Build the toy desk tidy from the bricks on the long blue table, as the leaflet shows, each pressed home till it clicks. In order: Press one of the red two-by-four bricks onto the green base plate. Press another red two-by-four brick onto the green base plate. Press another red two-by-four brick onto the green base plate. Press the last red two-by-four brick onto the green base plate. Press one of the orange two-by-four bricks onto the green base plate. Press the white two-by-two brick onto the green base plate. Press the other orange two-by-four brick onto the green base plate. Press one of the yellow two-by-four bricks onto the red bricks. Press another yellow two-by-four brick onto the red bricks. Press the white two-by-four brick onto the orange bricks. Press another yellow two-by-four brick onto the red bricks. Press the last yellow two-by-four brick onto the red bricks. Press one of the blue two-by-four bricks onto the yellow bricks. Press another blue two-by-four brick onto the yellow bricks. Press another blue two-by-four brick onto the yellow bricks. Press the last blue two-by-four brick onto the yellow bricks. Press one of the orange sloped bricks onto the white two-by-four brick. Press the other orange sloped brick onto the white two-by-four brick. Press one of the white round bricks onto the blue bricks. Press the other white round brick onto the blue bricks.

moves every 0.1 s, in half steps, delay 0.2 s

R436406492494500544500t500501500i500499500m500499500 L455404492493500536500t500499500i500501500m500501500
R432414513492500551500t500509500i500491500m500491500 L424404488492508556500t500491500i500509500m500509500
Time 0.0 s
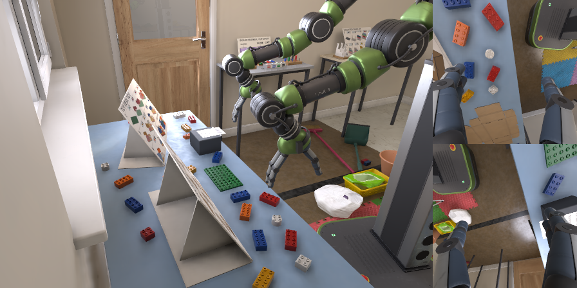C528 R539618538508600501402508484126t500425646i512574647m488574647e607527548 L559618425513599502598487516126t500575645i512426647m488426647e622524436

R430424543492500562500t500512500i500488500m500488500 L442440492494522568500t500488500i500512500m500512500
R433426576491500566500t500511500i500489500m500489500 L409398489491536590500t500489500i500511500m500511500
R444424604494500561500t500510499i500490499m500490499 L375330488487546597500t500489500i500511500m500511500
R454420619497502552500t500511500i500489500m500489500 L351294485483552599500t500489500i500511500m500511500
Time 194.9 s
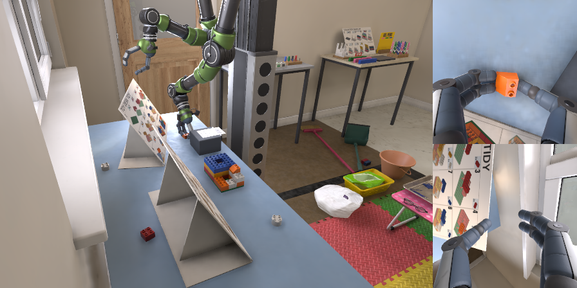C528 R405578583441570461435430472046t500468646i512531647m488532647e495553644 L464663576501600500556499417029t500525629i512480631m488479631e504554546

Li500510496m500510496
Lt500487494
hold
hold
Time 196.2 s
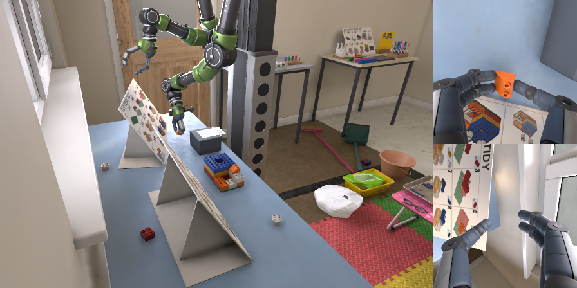C528 R404578583441570461435430472046t500468646i512531647m488532647e495553644 L457655566504600498537496407023t500519626i512479631m488479631e508556540

L562466354508462510500
L573468361505446502500
L577468368504434494500
L585468372504422488500
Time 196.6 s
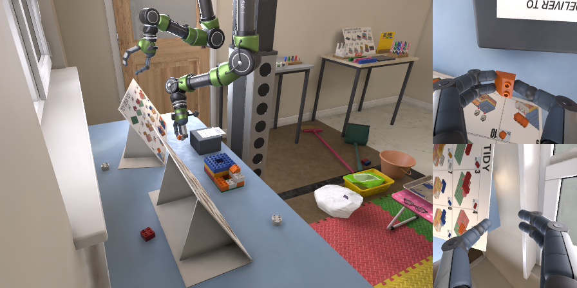C528 R405578582441570461435429472046t500468646i512531647m488532647e495553644 L464649541496600504542505410023t500520627i512479631m488479631e531556526

L588466373504416482500
L595466375506412481500
L598466378508412480500
L603470382507414485500t500492498
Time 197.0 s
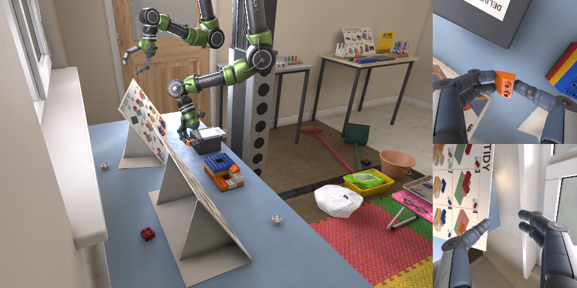C528 R405578583441570461435430472046t500468646i512531647m488532647e495553644 L477643519499600506575505435023t500520627i512479631m488479631e544554532

L607474385507420489500
L614484389503424497500
L621494395496428501500
L626512404486428509500
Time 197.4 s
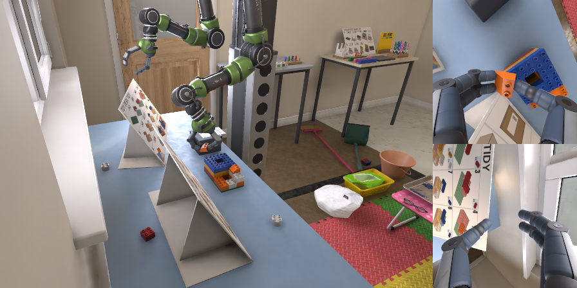C528 R405578583441570461435429472046t500468646i512531647m488532647e495553644 L493638499503599513598500478024t500520628i512479631m488480631e540554544

L625528413479428512500
L610538431473434513500
L588540447472444512500
L554540471479464507500
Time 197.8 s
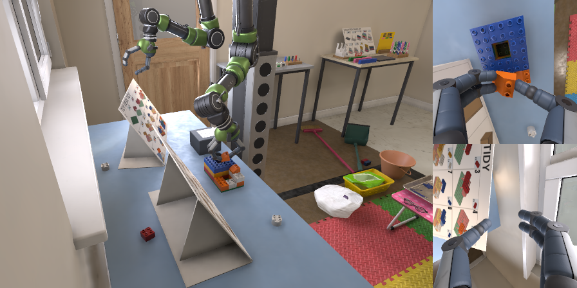C528 R405578583441570461435430472046t500468646i512531647m488532647e495553644 L513639482493599509598505520024t500521628i512480631m488480631e529555549

L525538487
L504536501
L499528504
L499518504
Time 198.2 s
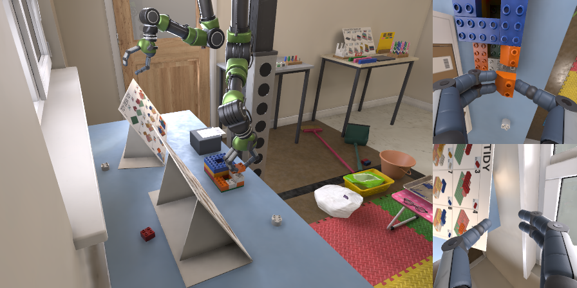C528 R405578583441570461435430472046t500468646i512531647m488532647e495553644 L524646474487599495589514542024t500521628i512480631m488480631e523555549

hold
hold
hold
L499500504498500501500
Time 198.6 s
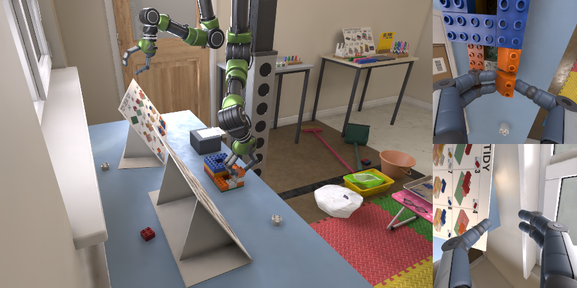C528 R405578583441570461435430472046t500468646i512531647m488532647e495553644 L524650475487599494589514543024t500521628i512480631m488480631e523555548

L497502510497500503500i500512493m500512492
L497504510
L498504507
L499506504498500501500
L501510502
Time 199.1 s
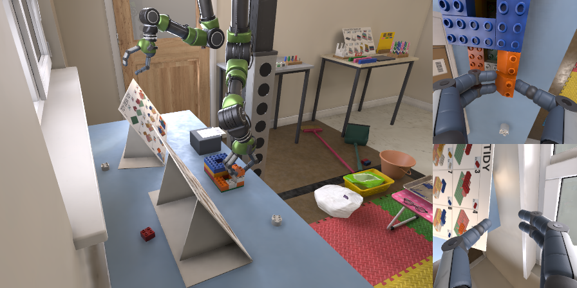C528 R405578583441570461435430472046t500468646i512531647m488532647e495553644 L524650476486599493589516543024t500521628i512480631m488480631e524555550

L501514502499500503500
L502516499498500505500
L502520499496500508500
L502524499496500508500
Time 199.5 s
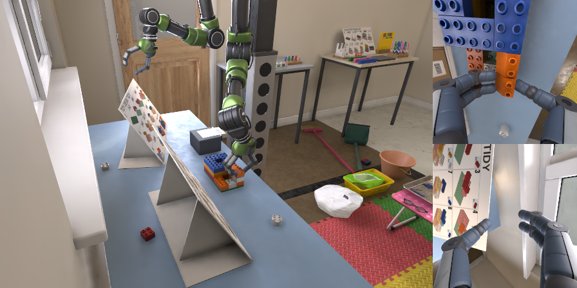C528 R405578583441570461435430472046t500468646i512531647m488532647e495553644 L523651476486599492589516542024t500521628i512480630m488480630e524555550

L502524499496500508500
L500526500496500508500t500489494i500511496m500511496
L500526500
hold
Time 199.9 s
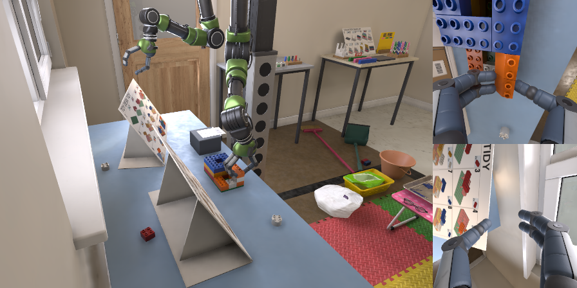C528 R405578583441570461435429472046t500468646i512531647m488532647e495553644 L524653476482598489588521542024t500520627i512479629m488479629e523555550

hold
hold
R526506508502500495500 L500508500t500495499i500506499m500506499
R554516522505500490500 L500494500t500500501i500501500m500501500
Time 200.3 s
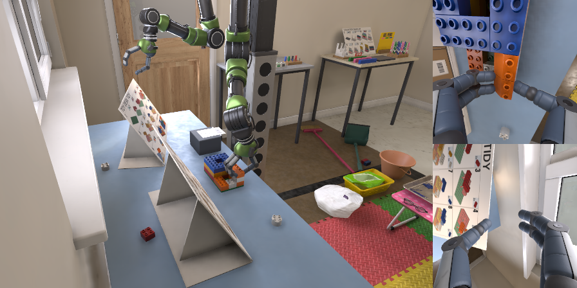C528 R405578583441570461435429472046t500468646i512531647m488532647e495553644 L524653476479597488588524541024t500519625i512478629m488478629e522555551

R587526538507498485500 L500492500t500501500i500499500m500499500
R603530547509498482500 L500486500t500503500i500497500m500497500
R610534557508498480500 L502462499t500504500i500496500m500496500
R610534557508500480500 L496434501500496500500t500500499i500500499m500500499
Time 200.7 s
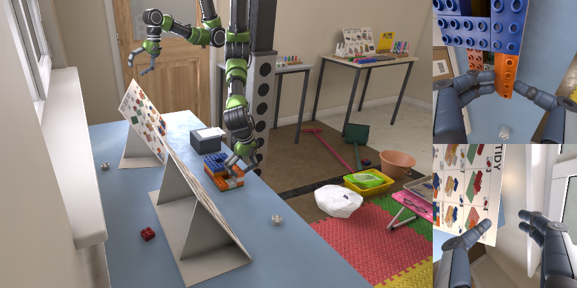C528 R412580586444574463432433470046t500468646i512531647m488532647e500552647 L524652476479597488588524542025t500520626i512478629m488478630e522555552

R596530552507500483500 L473420501502478499500t500506501i500494500m500494500
R577524541506500485500 L442418499504456501500t500507503i500494501m500494501
R546516524505498490500 L408422491503438503500t500508503
R522508509 L384424487503434508500t500505503
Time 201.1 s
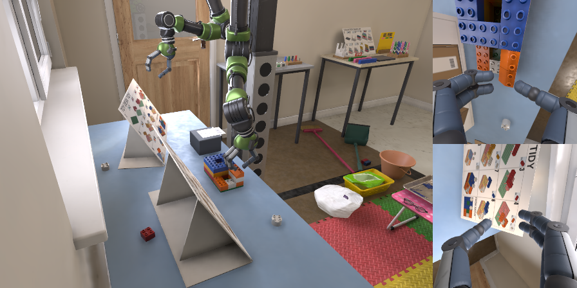C528 R430586595452581466425442467046t500468646i512531647m488532647e513544658 L523644476480597488586523545031t500523625i512475629m488475629e523554555

L367426488499442515500t500503502
L360428493497452522500m500499500
L362426503497460528500
R501500502 L365420512496460531500
